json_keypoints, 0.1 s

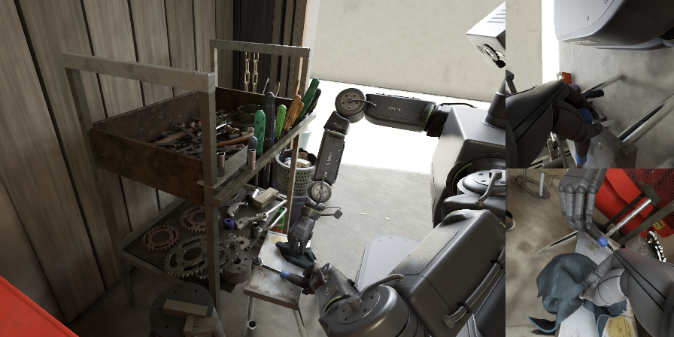R 404 43 253, 0 0 -100, 19 98 0, 0, tips 13 33 105, 18 44 106, 5 42 105, -11 38 102, -24 40 92. L 342 169 253, 57 -6 -82, 27 96 12, 7, tips 14 -28 105, 17 -47 105, 3 -48 106, -11 -53 103, -23 -52 92. Camera 256 725 921, 39 -79 -48, -89 -46 4
{"right": {"points": [404.9, 42.7, 372.8, 402.5, 33.2, 252.8, 406.2, 52.9, 252.9], "thumb": [13.1, 33.5, 104.8], "index": [18.3, 43.8, 106.0], "middle": [4.6, 41.8, 104.7], "ring": [-10.5, 38.0, 101.9], "little": [-23.6, 39.9, 91.9]}, "left": {"points": [273.4, 175.9, 351.4, 345.7, 181.4, 254.8, 338.6, 155.9, 251.7], "thumb": [13.9, -28.1, 104.5], "index": [17.3, -47.1, 105.1], "middle": [3.3, -47.6, 105.6], "ring": [-10.5, -53.5, 102.7], "little": [-23.4, -51.9, 91.8]}}

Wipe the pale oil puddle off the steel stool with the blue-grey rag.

{"right": {"points": [404.9, 40.0, 369.2, 402.7, 29.5, 249.3, 406.7, 49.1, 249.1], "thumb": [17.7, 68.3, 84.4], "index": [16.0, 23.3, 95.5], "middle": [4.3, 33.4, 100.4], "ring": [-10.5, 38.1, 102.0], "little": [-23.5, 40.2, 91.9]}, "left": {"points": [273.5, 175.9, 351.6, 345.5, 180.7, 254.9, 338.8, 156.7, 252.0], "thumb": [12.8, -28.9, 104.2], "index": [17.3, -47.0, 105.1], "middle": [3.3, -47.4, 105.5], "ring": [-10.4, -52.3, 102.3], "little": [-23.3, -51.2, 91.8]}}
